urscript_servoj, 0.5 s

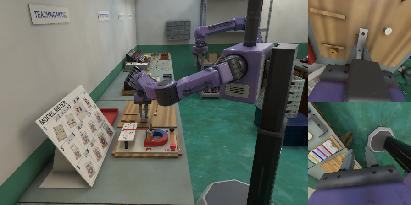R joints 157 51 34 119 -28 -93 -31, 421 -245 244, 0 0 -100, -97 -22 0, 35. L joints 66 56 106 98 -71 -105 16, 518 277 36, 0 0 -100, -84 -54 0, 20. Torso joints 728. Base. Camera -219 1217 558, 54 -77 -35, -82 -57 -2
servoj([2.7477, 0.8914, 0.5962, 2.0818, -0.4913, -1.6204, -0.5324]) # right
rq_move(161) # right
servoj([1.1463, 0.9777, 1.8514, 1.7039, -1.2313, -1.8410, 0.2768]) # left
rq_move(202) # left
set_torso([0.728])
set_base([0.000, 0.000, 0.0000])

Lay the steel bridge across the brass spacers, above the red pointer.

servoj([2.7478, 0.8926, 0.5955, 2.0824, -0.4924, -1.6202, -0.5327]) # right
servoj([1.1943, 1.3277, 1.9244, 1.9768, -1.0271, -1.9391, 0.2590]) # left
rq_move(255) # left
